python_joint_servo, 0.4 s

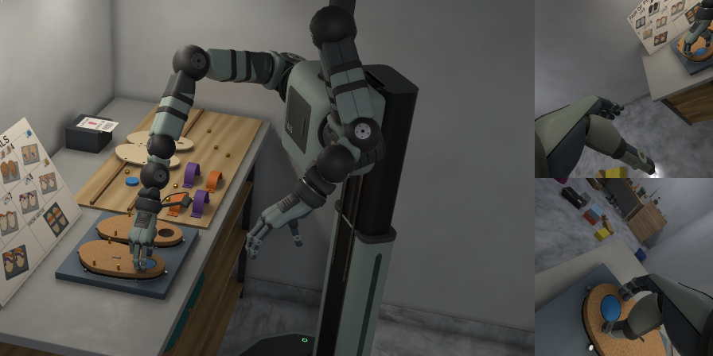R joints 106 -6 31 83 0 0 -51, 514 79 52, 0 0 -100, 49 87 0, 47, tips 13 8 104, 20 69 105, 6 67 105, -9 35 49. L joints 159 1 -75 134 -57 -13 -44, 327 417 296, -1 -1 -100, -100 -1 1, 81, tips 13 10 103, 18 -89 104, 3 -90 105, -11 -90 102. Torso joints 764. Base. Camera 765 1451 1051, -32 -82 -48, -94 32 9
right.servo_j([1.854, -0.112, 0.533, 1.444, -0.006, -0.001, -0.898])
right.gripper.move(0.047)
right.move_thumb(0.013, 0.008, 0.104)
right.move_index(0.020, 0.069, 0.105)
right.move_middle(0.006, 0.067, 0.105)
right.move_ring(-0.009, 0.035, 0.049)
left.servo_j([2.774, 0.022, -1.310, 2.338, -0.991, -0.228, -0.767])
left.gripper.move(0.081)
left.move_thumb(0.013, 0.010, 0.103)
left.move_index(0.018, -0.089, 0.104)
left.move_middle(0.003, -0.090, 0.105)
left.move_ring(-0.011, -0.090, 0.102)
torso.move(0.764)
base.move(0.000, 0.000, 0.000)

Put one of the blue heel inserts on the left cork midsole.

right.servo_j([1.859, -0.110, 0.532, 1.450, -0.005, 0.001, -0.898])
right.gripper.move(0.061)
right.move_thumb(0.013, 0.005, 0.104)
right.move_index(0.019, 0.080, 0.105)
right.move_middle(0.005, 0.076, 0.106)
right.move_ring(-0.009, 0.033, 0.055)
left.servo_j([2.773, 0.023, -1.309, 2.337, -0.991, -0.228, -0.766])
